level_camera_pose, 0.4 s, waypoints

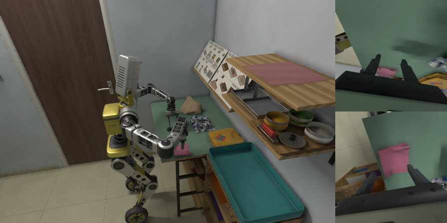R 52 936 1064, -2 99 14, -16 -15 98, 87. L 4 972 1343, 7 89 -46, 99 0 16, 56. Base. Camera 1826, -3 53 85, 100 5 0
R513734516498599514484485598087 L501743586507589454599500516056 B500500500

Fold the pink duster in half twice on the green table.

R516736503494592539485461591083 L501743572506594467599500516041
